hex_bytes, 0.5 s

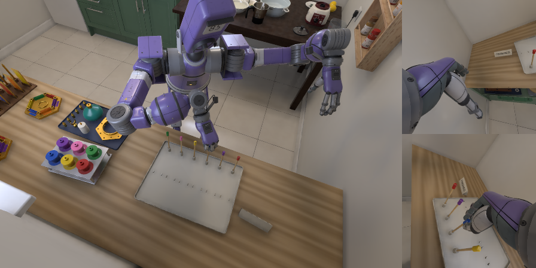R 77 781 470, 0 100 0, 44 0 -90, 4, tips 15 36 124, 23 57 126, 6 52 126, -10 40 63. L 486 591 573, 0 100 0, -15 0 99, 96, tips 15 12 123, 21 -106 124, 4 -106 125, -13 -107 122. Base. Camera 944, 4 83 56, 100 -5 0

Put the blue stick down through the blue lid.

7E77F351D7FA803872FFF800800800800800800800800800800800800800800800800800800000800800800800800800800800800800800800800800800
